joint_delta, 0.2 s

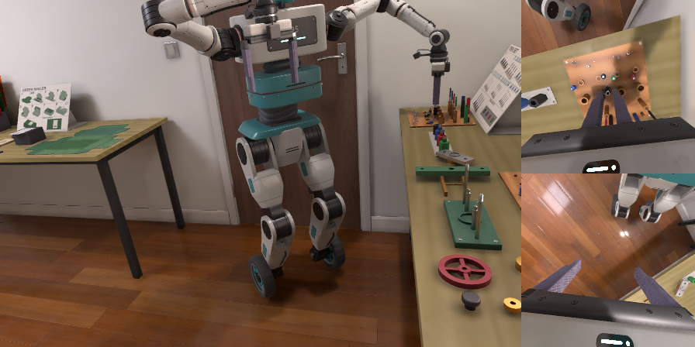R joints 121 50 -98 113 -66 97 -117, 388 -209 1076, 0 0 -100, 0 100 0, 128. L joints 45 112 -82 96 104 -55 24, 210 634 824, -1 0 -100, -68 73 0, 22. Torso joints 360. Base. Camera 1389 -687 1264, -86 34 -39, 42 90 -13

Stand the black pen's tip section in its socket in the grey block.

L495486486491497520501500 B500500500
